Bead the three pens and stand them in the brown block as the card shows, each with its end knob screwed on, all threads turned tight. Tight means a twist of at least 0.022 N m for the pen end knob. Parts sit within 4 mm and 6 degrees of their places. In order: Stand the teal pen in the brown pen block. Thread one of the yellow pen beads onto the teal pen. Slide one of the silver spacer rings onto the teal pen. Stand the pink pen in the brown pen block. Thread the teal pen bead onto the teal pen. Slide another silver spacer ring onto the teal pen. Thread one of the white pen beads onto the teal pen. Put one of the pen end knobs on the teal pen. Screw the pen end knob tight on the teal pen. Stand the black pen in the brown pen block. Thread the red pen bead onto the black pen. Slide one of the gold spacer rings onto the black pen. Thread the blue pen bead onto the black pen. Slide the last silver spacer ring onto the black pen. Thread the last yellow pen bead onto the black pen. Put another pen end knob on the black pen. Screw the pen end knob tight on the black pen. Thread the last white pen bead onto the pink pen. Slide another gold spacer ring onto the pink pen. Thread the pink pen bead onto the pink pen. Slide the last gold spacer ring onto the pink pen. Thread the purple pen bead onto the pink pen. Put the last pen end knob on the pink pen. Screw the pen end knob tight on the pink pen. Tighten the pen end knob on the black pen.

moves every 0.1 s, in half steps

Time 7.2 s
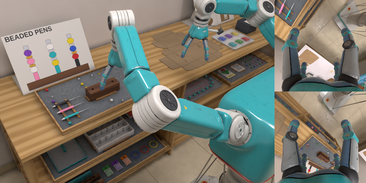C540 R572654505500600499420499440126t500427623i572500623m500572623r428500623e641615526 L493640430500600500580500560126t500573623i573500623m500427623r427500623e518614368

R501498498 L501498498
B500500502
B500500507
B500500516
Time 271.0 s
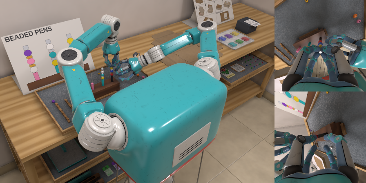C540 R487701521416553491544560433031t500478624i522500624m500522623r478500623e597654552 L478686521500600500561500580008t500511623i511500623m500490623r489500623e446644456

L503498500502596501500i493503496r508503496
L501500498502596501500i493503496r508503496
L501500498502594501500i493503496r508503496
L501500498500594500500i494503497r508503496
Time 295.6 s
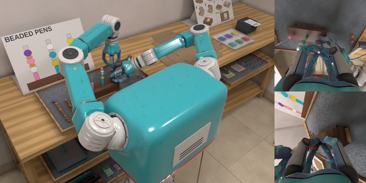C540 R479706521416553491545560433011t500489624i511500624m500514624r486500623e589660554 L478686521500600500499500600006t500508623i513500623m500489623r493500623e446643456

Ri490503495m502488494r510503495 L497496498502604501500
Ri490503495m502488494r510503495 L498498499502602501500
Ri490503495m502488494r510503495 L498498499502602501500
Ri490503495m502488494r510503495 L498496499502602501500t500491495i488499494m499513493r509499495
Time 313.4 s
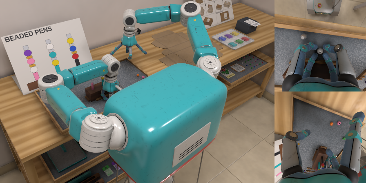C540 R498694554500600500518500402059t500458622i593500611m500531613r404500609e570630548 L479723497500600500500500400025t500519623i519500623m500481623r481500623e427667446

Rt500511491m500490498
Rt500512491m500494499 Lt500496500i496500500m500504500r504500500
Rt500510493m500494499 Lt500494500i494500500m500506500r505500500
Rt500507497m500496500 Lr505500500
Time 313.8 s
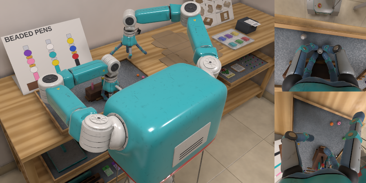C540 R498694554500600500518500402036t500472612i593500611m500521611r404500609e570630548 L479723497500600500500500400017t500515623i516500624m500484624r484500624e427667446

Rt500505499 Lt500494500i494500500m500506500r506500500
Rt500505500 Lt500494500i494500500m500506500r506500500
Rt500505500 Lt500499500i496500500m500501500r506500500
Rt500503499m500498499 Lt500497498i494500497m500506497r505500497
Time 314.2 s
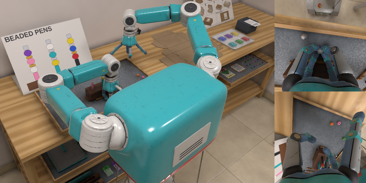C540 R498694554500600500518500402028t500478611i593500611m500519611r404500609e570630548 L479723497500600500500500400013t500512624i513500625m500486625r487500625e427667446

Rt500504498i501500499m500495497r503500503 Lt500496497i493500496m500507496r506500496
Rt500500499i503500497m500499500r499500500
Rt500502499i502500498m500497498r501500501 L501486498i494500497
Rt500501501i504500497m500502501r499500499 L501470498500498500500
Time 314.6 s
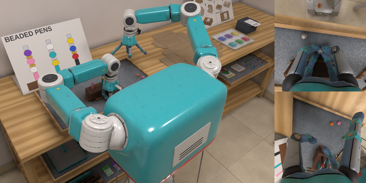C540 R498694554500600500518500402023t500480610i593500612m500516610r405500610e570630548 L479721497500600500500500400012t500512623i512500624m500487624r487500623e427666446

Ri502500498m500502501 L500442500
Ri503500497 L497418500500496500500
Ri502500498 L493404502500494500500
L488400503500494500500
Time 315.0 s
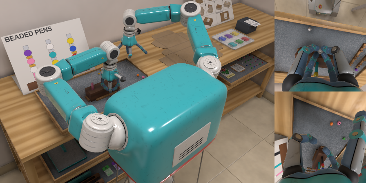C540 R498694554500600500518500402024t500481611i595500609m500518611r405500610e570630548 L478704497500600500504500400012t500512623i512500624m500487624r487500623e427657446

Rr498500498 L478398506499494502500
L470402507499492502500
L455412513500492500500
L440424517500494500500e493446482
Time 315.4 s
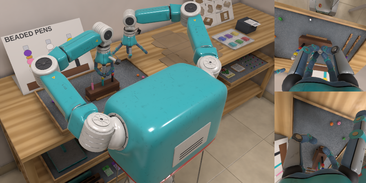C540 R498694554500600500518500402024t500481611i596500609m500518611r406500610e570630548 L469683500500600500509500400012t500512623i512500624m500487624r487500623e426646444

L426450522500494500500e490456480
L422480524500494500500
L437504517500496500500
R500496500 L459512511502496501500
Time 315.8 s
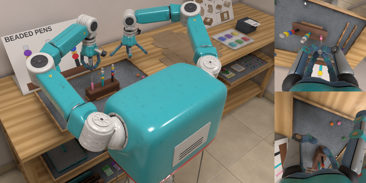C540 R498695554500600500518500402024t500481611i596500609m500518611r406500610e570630548 L454680504501600500513500401012t500512623i512500624m500487624r487500623e424641441

L482510504
L494506501
hold
L500500500
